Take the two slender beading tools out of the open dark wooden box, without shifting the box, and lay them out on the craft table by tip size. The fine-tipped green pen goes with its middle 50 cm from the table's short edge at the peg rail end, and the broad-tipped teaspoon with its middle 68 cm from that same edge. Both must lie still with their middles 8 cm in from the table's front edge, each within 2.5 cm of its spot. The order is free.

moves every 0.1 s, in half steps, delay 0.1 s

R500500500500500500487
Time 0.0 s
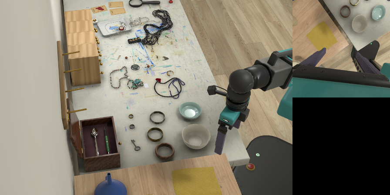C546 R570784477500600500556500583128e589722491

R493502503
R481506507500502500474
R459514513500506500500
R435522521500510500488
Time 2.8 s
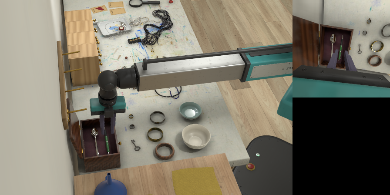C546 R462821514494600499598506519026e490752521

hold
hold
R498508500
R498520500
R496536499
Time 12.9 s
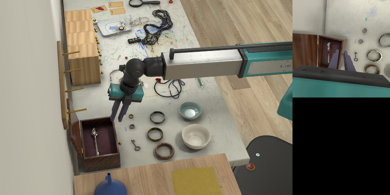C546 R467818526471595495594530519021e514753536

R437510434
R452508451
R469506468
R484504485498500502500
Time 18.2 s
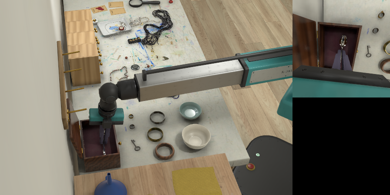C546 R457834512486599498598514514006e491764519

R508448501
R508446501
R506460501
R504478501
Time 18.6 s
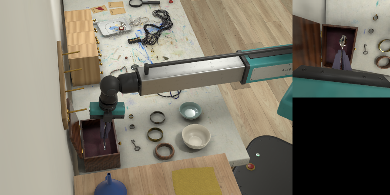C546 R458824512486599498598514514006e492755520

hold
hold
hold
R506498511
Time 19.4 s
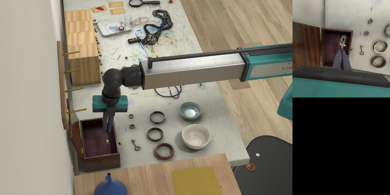C546 R462820517486599498598514514006e496752524

R556490587
R557494589
R559496592
R559498592
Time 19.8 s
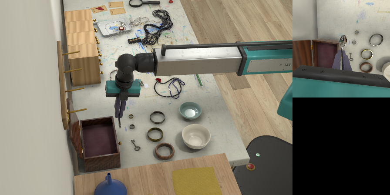C546 R473818536486599497598515514006e508750541

R559500592
R557504591502498498500
R557504591
R559506590
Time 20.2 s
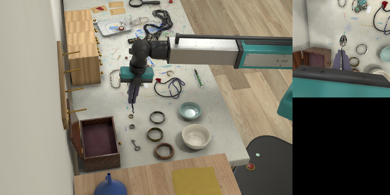C546 R486818555486599497598514515006e521750558

R559506590
R559506590
R559506592
R559508592500498500500
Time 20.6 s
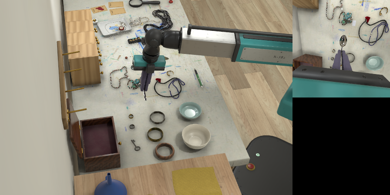C546 R499819575486599498598514515006e534752575

R559508592
R559506592
R559506590502500498500
R559506590
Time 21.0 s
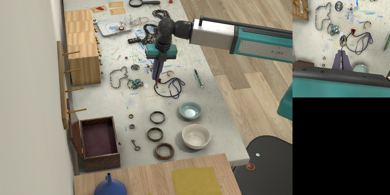C546 R510821592486599497598515516006e547753592

R557506591502498498500
R557506591
R559506590
R559506590
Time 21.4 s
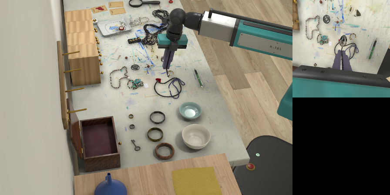C546 R523822612486599498597514517006e558754608

R559506592
R559506592
R559506590500498500500
R557508589
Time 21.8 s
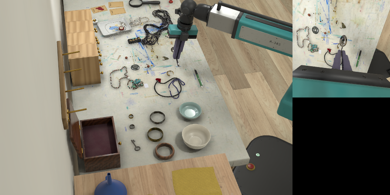C546 R538824634486599497597514517006e570756625

R557512589
R555522589
R552534586
R540548572
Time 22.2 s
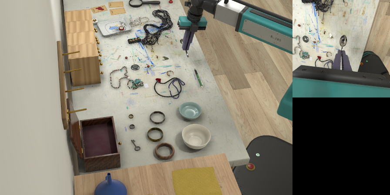C546 R550827654486599497597515518006e580758641

R529556556
R516562535
R505560517
R499550506
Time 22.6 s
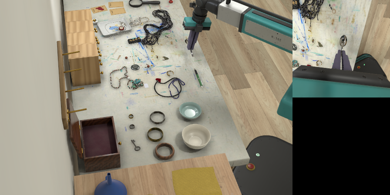C546 R557839666486599497597514518006e585768652

R496538501
R496524499
R498516500
hold
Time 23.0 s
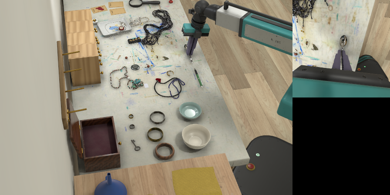C546 R556847667486599497597514518006e585775652

hold
R498500500
hold
R500500500
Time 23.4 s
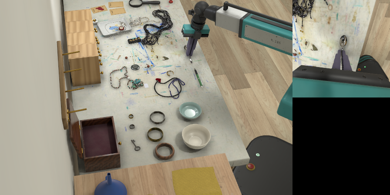C546 R556848667486599497597514518006e585776652

hold
R500500500500500500515
hold
hold
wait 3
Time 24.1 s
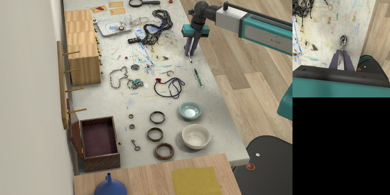C546 R556848667486599497597514518021e585776652

R502494500
R502484500
R506464501
R508440501
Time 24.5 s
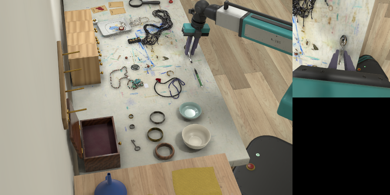C546 R556846667486599497597514518021e585775652

R512420502500500500537
R512408502
R512410502
R509422504
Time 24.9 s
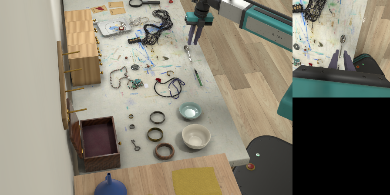C546 R559828667486599498597514518021e587761652

R508440503
R506462501
R504480501
hold
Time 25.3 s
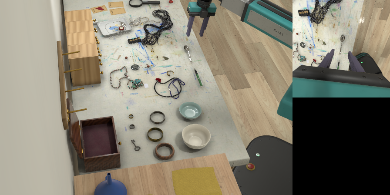C546 R561817667486599497597514518058e589750653

hold
hold
hold
hold
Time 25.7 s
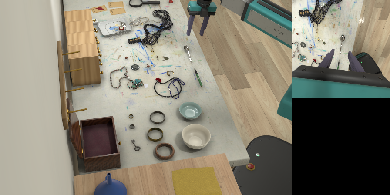C546 R561816668486599497597514518058e589749653

hold
hold
hold
hold
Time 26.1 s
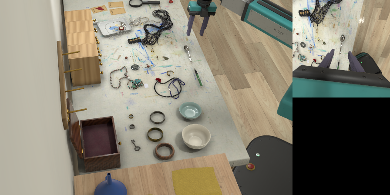C546 R561816668486599497597514518058e589749653

done
